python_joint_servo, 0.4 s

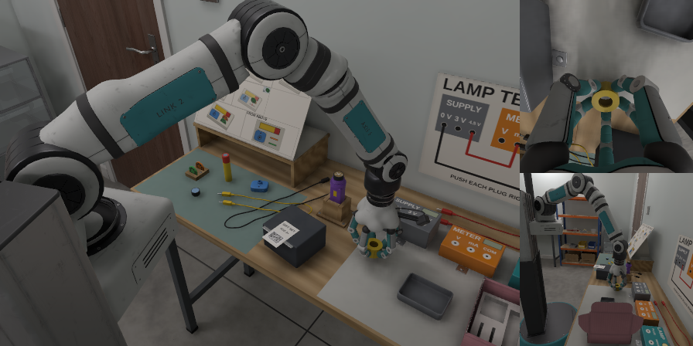R joints 47 64 82 0 35 -166, 465 -436 835, -1 0 -100, -48 88 0, 35, tips 0 -27 146, 25 -8 146, 15 20 146, -15 20 146, -25 -9 146. Torso joints 809. Camera -288 -437 1601, 75 28 -59, 31 -95 -6
arm.servo_j([0.822, 1.110, 1.430, -0.007, 0.604, -2.890])
arm.gripper.move(0.035)
arm.move_thumb(0.000, -0.027, 0.146)
arm.move_index(0.025, -0.008, 0.146)
arm.move_middle(0.015, 0.020, 0.146)
arm.move_ring(-0.015, 0.020, 0.146)
arm.move_little(-0.025, -0.009, 0.146)
torso.move(0.809)

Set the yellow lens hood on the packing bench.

arm.servo_j([0.822, 1.133, 1.420, -0.008, 0.587, -2.890])
arm.gripper.move(0.036)
arm.move_thumb(0.000, -0.028, 0.146)
arm.move_index(0.026, -0.008, 0.146)
arm.move_middle(0.015, 0.021, 0.146)
arm.move_ring(-0.016, 0.020, 0.146)
arm.move_little(-0.026, -0.009, 0.146)
